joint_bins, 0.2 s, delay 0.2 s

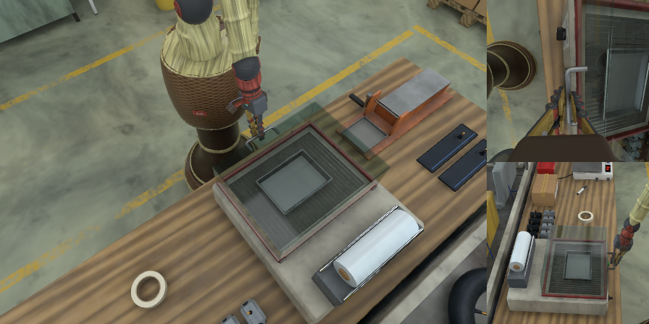R joints -40 -3 45 120 16 4 -111, 338 269 176, 17 17 -97, 69 69 24, 11. Torso joints 344. Camera 985 344 1084, -50 -11 -86, -15 99 -4

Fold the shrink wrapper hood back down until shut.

127 130 127 128 127 127 130 58 128
